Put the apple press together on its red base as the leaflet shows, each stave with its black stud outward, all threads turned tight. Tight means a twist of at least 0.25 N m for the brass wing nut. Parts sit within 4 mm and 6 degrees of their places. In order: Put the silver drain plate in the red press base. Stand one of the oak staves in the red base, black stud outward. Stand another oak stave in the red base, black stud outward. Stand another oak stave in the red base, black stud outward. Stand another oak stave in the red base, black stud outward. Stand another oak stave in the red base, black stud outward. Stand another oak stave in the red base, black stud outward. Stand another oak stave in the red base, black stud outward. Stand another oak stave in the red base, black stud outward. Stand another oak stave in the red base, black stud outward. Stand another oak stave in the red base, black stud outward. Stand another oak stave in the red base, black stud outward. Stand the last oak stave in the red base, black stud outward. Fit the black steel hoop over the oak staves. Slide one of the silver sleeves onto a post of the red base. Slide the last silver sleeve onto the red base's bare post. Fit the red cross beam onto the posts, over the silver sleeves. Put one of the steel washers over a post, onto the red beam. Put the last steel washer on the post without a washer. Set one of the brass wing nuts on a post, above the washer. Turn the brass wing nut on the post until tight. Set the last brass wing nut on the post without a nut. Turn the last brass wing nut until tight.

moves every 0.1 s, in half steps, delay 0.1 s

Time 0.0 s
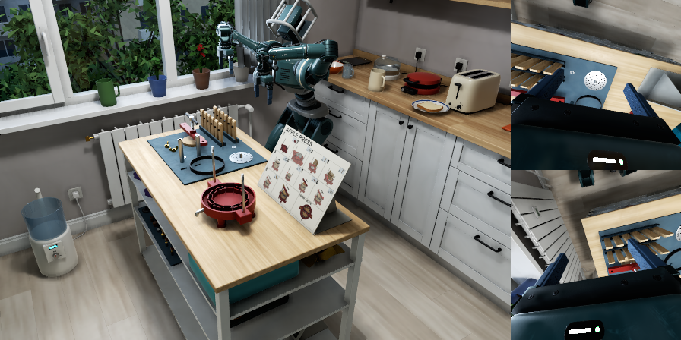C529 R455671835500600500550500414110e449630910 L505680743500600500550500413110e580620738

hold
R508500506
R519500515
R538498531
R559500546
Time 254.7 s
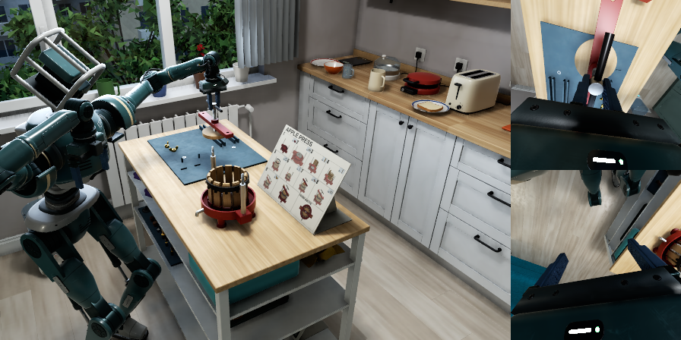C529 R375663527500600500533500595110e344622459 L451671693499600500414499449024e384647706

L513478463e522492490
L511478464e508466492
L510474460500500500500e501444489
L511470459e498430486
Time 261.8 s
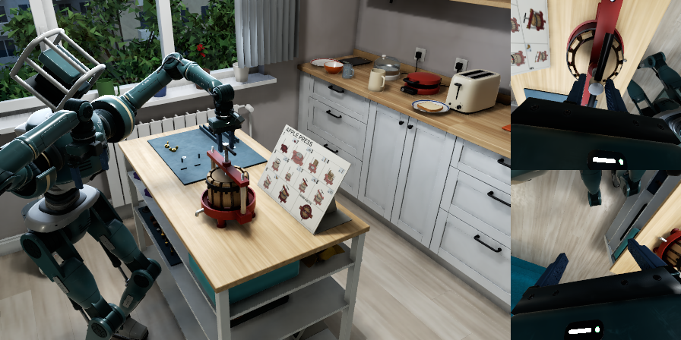C529 R374663527500600500533500595110e344622459 L470678605500600499413500450036e419614661

L503466520492492502500e483488515
L505452524486490502500e474478518
L506438528482488501500e467474522
L503422534476486503500e460472528
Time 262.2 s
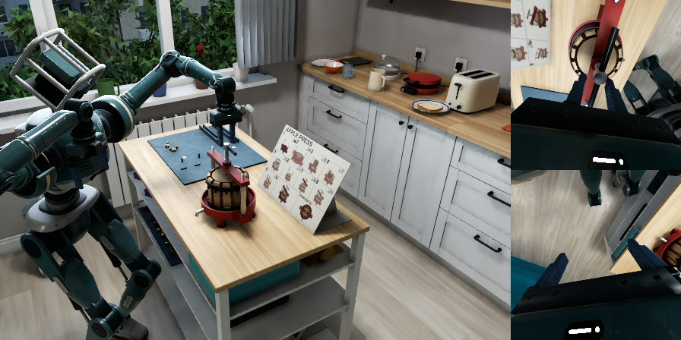C529 R375663527500600500533500595110e344622459 L471670609499600492417495445036e414611665

L503408541471484502500e452470530
L502396545464484498500e445470534
L499386548459486495500e438474538
L494376552454488492500e436478539
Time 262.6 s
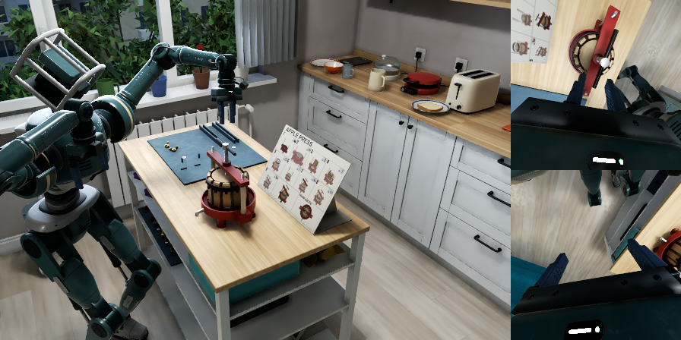C529 R375663527500600500533500595110e344622459 L471649618502595468423482439036e402605672

L489368557451488487500e433484542
L484364563449490481500e431490542
L479364566448492477500e433498542
L472364572447494475500e436502539
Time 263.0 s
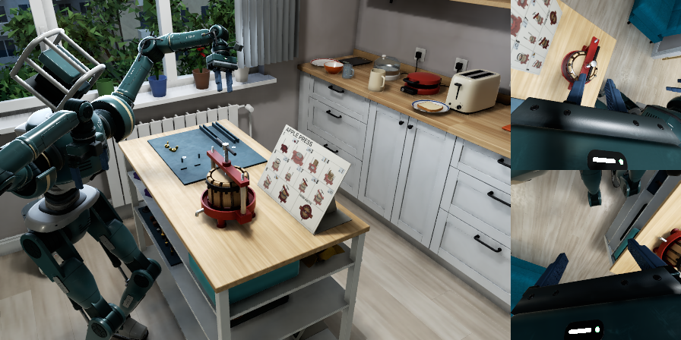C529 R374663527500600500533500595110e344622459 L468621631516576437425468442036e388603681

L467372576449496473500e440508538
L463382577453496472500e445512534
L461396575459496472500e452514530
L460408571463498473500e459516526
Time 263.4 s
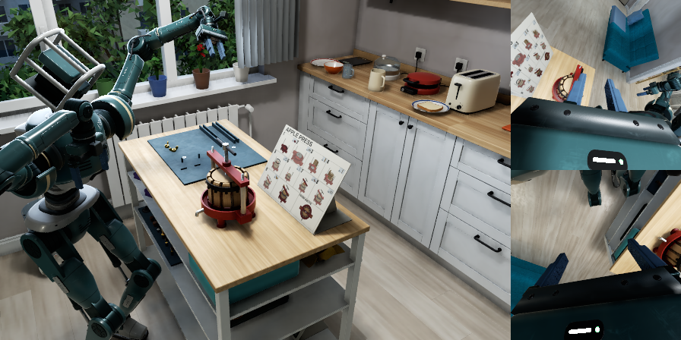C529 R374663527500600500533500595110e344622459 L461594647531544416419465452036e376605688

L463426562468498476500e467516522
L468444550476498480500e474514518
L477460538484500486500e482510511
L486478523490500493500e491504507
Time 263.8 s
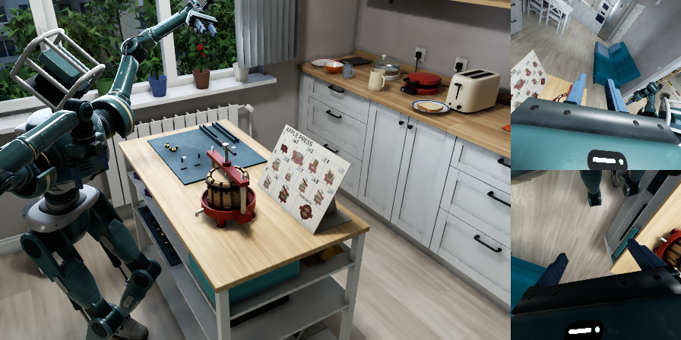C529 R374662527500600500533500595110e344622459 L453579660538519410415470458036e370608692

L496492507495500497500
hold
hold
hold
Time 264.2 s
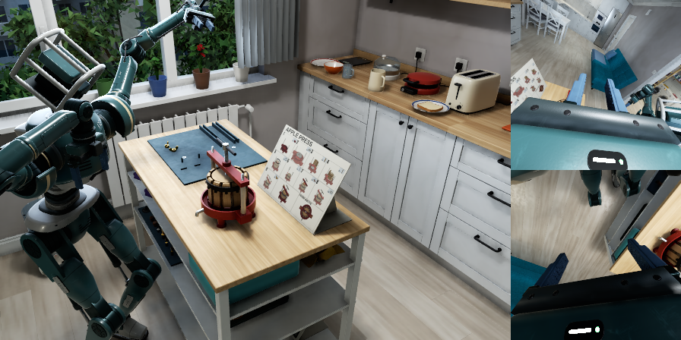C529 R374663527500600500533500594110e344622459 L452577662538515409414471459036e370608693

hold
L499502502
L498504507499500498500
L497506513495500497500
L497508519493500496500
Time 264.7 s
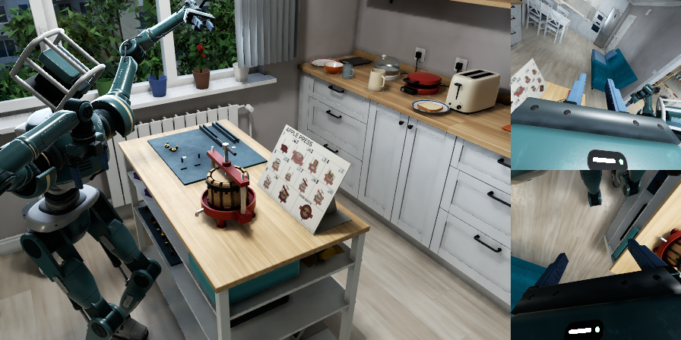C529 R374662527500600500533500595110e344622459 L452578663539514409414471459036e369609694

L497512526493500496500e498534523
L495516528490500494500e498544530
L496520530488502493500e498552532
L497524528485502492500e503558532
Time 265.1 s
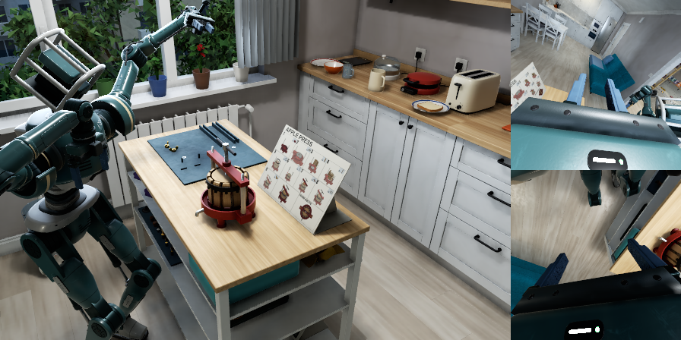C529 R374662527500600500533500595110e344622459 L451582669539505408412472462036e369618699

L500526523485504490500e509566531
L502526514484506488500e516572529
L505526505486508487500e525576524
L511532495489510489500e534578518
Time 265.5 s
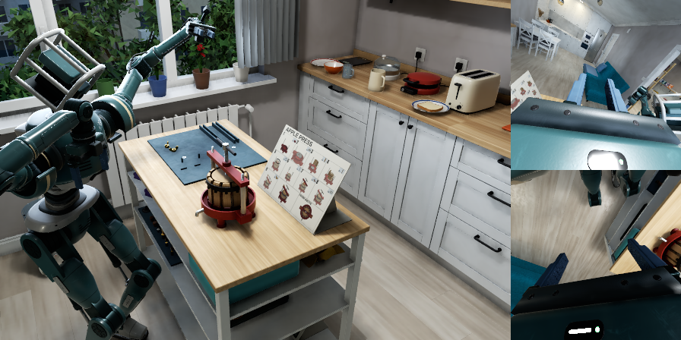C529 R374662527500600500533500595110e344622459 L451587673535492407409475468036e372633706

L522546481494510493500e544576510
L538570466502508501500e549572503
L557598451514504515500e551564496
L569628435528504525500e559554490
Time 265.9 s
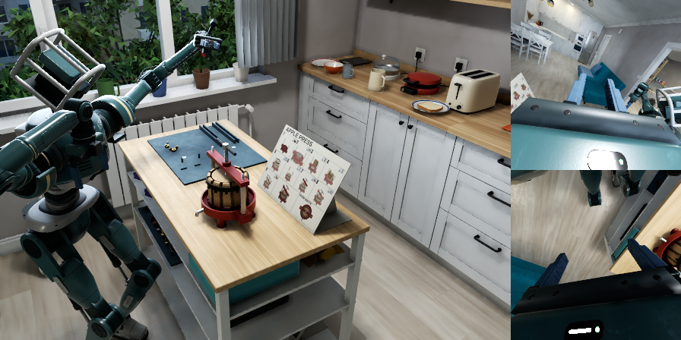C529 R374662527500600500533500595110e344622459 L459602666530494405407474473036e382648706

L572648422537506535500e569546479
L566660411541508543500e573538471
Re498496501 L555658408544510546500e571526466
Re496498501 L540648412546510545500e570512462
